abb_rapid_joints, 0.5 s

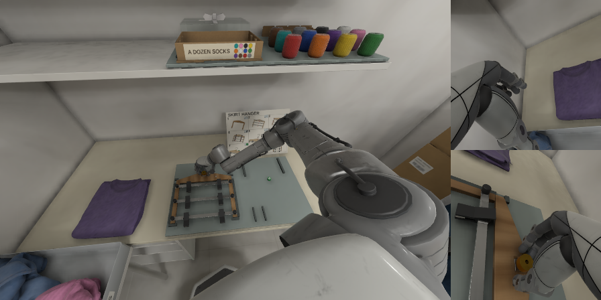R joints 58 49 -102 88 20 -20 68, 643 -178 801, 0 -2 -100, 79 61 -1, 36, tips 14 24 134, 26 77 136, 7 76 135, -11 44 71. L joints 1 76 13 136 65 -82 42, 495 449 1172, 0 0 -100, -100 0 0, 104, tips 9 10 133, 25 -112 135, 6 -113 135, -11 -113 131. Torso joints 836. Base. Head -29 46. Camera 125 -38 1536, 61 -33 -72, -48 -88 0
T_ROB_R: MoveAbsJ [58.2,48.5,-102.4,88.3,19.8,-19.8,67.8], vmax, fine, tool0;
T_ROB_R: g_MoveTo 36.1;
T_ROB_R: Set_thumb [14.3,24.3,134.0];
T_ROB_R: Set_index [25.9,76.8,135.6];
T_ROB_R: Set_middle [6.9,76.4,135.3];
T_ROB_R: Set_ring [-10.9,43.7,71.4];
T_ROB_L: MoveAbsJ [1.1,76.4,12.8,135.7,64.9,-82.0,42.0], vmax, fine, tool0;
T_ROB_L: g_MoveTo 103.7;
T_ROB_L: Set_thumb [8.8,9.9,133.1];
T_ROB_L: Set_index [24.9,-112.5,134.8];
T_ROB_L: Set_middle [6.5,-112.6,135.3];
T_ROB_L: Set_ring [-11.4,-113.3,131.3];
Set_torso [835.7];
Set_base [0.0,0.0,0.0];
Set_head [-28.6,45.7];

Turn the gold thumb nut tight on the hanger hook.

T_ROB_R: MoveAbsJ [73.0,35.9,-132.1,57.0,10.3,41.9,52.1], vmax, fine, tool0;
T_ROB_R: g_MoveTo 36.2;
T_ROB_R: Set_thumb [14.1,23.5,134.0];
T_ROB_R: Set_middle [6.8,76.4,135.4];
T_ROB_R: Set_ring [-10.3,43.0,70.7];
T_ROB_L: MoveAbsJ [1.1,76.5,13.0,135.8,65.0,-82.1,42.0], vmax, fine, tool0;
Set_base [-0.1,0.0,0.0];
